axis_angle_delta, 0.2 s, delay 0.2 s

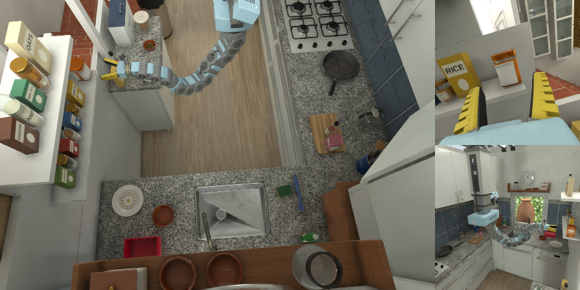R 281 -736 571, -9 -100 2, -100 9 -1, 86. Base. Camera 1234 -140 1806, -35 0 -94, 7 100 -2

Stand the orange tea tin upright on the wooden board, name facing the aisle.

position: -0.6 -3.4 0.6; rotation: 0.81 0.42 0.40 1.6; gripper: 8.6
base: 0.0 0.0 0.0
